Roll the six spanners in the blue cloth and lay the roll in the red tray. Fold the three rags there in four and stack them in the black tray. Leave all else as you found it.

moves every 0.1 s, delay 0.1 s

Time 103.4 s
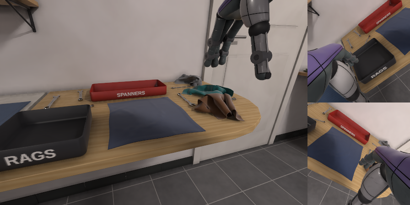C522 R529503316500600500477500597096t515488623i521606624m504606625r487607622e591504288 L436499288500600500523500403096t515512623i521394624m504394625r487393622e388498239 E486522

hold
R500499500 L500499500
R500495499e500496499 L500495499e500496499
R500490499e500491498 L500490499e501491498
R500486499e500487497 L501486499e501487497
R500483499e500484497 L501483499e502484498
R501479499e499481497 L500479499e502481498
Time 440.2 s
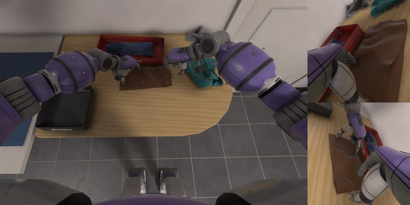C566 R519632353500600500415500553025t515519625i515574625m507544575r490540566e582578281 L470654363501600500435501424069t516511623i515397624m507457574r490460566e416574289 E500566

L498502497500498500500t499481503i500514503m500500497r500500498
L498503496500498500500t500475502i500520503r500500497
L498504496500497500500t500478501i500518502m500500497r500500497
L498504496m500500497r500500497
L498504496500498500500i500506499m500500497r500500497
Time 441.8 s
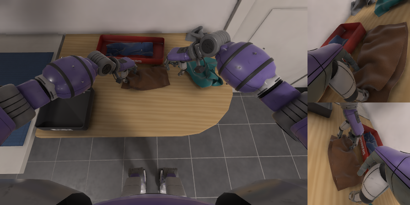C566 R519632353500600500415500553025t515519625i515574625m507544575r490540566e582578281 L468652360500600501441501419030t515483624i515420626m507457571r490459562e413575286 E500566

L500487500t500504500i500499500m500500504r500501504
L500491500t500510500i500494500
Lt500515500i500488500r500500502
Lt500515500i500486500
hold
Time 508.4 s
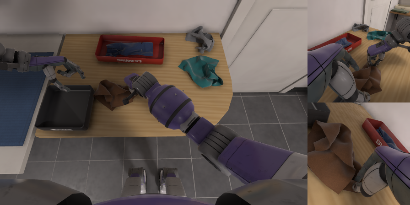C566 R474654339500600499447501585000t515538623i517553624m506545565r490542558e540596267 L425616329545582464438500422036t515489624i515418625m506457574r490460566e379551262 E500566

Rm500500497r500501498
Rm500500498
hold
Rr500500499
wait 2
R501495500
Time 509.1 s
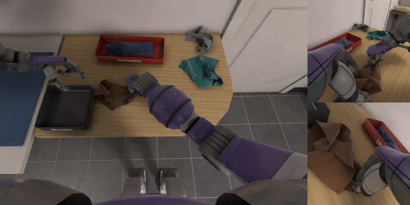C566 R474654339500600499447501585000t515539623i517553624m506545563r490543556e540596267 L425616329545582464438500422036t515489624i515418625m506457574r490460566e379550262 E500566

R502489500
R502480501501500500500i503487495
R503474501
R504471501i502486494
R505471501t501515494
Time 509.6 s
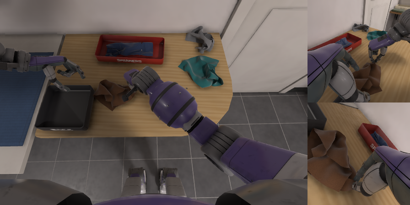C566 R475644339500600500447500585000t516539624i518553625m506545563r490543556e543596267 L425616329545582464438500422036t515489624i515418625m506457574r490460566e379550262 E500566

R506472502499501502500e512497508
R507473502498502503500e517494513
R509473502497503504500e520493515
R510473502497503504500e519492515
R511474501497502503500e517493512
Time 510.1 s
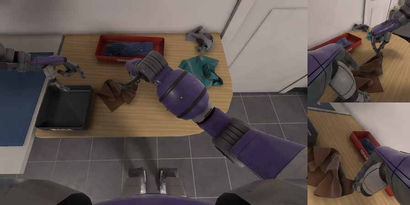C566 R480627340494600497450499587000t515539624i517553624m506545563r490543556e551593273 L425616329545582464437500422036t515489624i515418625m506457574r490460566e379551262 E500566

R511472502498502503500e517492512
R512473503498503504500e518491513
R512473503497503504500e515492510
R512473502497502504500e510494507
R511473502498502504500e508495506
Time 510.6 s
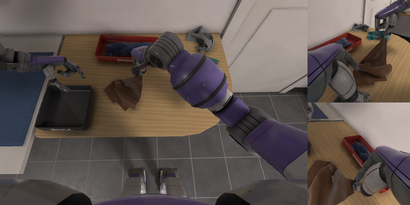C566 R486613341487599494454499589000t515539624i517553624m506545563r490543556e559589278 L424616329545582464438500422036t515489624i515418625m506457574r490460566e379550261 E500566

R510473501498503504500
R509473501498503504500
R509472502497503505500
R509472502497504505500
R508472501498504505500
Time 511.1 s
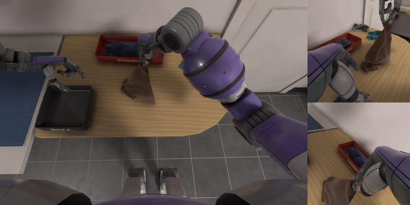C566 R490598341478597491460499592000t515539624i517553624m506545563r490543556e562587281 L425616329545582464438500422036t515489624i515418625m506457574r490460566e379550261 E500566

R508473501498503505500
R508472501497503505500
R508472501497504505500
R507472501498504505500
R506473501498504505500
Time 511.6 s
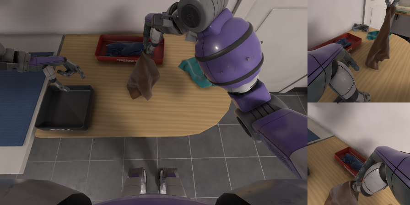C566 R494583342468594489467499594000t515539624i517553624m506545563r490543556e563584285 L425616329545582464438500422036t515489624i515418625m506457574r490460566e379550261 E500566

R505477500498503504500
R504483500498502503500
R502491500
hold
hold
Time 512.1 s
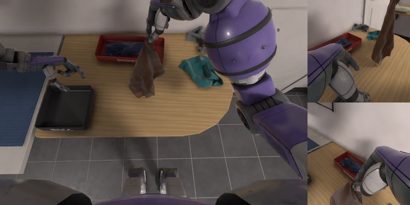C566 R495577342465593488469500595000t515539624i517553624m506545563r490543556e562582287 L425616329545582464438500422036t515489624i515418625m506457574r490460566e379550261 E500566

R500501500
hold
hold
hold
hold
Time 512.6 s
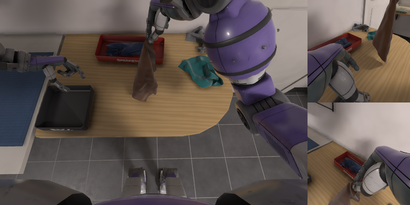C566 R495577342465593488469500595000t515539624i517553624m506545563r490543556e562582287 L425616329545582464438500422036t515489624i515418625m506457574r490460566e379550261 E500566

hold
hold
hold
hold
hold
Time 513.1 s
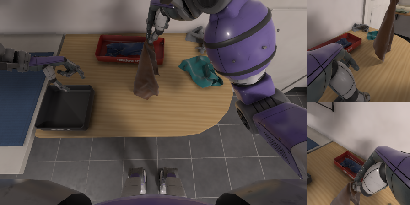C566 R495577342465593488469500595000t515539624i517553624m506545563r490543556e562582287 L425616329545582464438500422036t515489624i515418625m506457574r490460566e379550261 E500566

hold
hold
hold
hold
hold
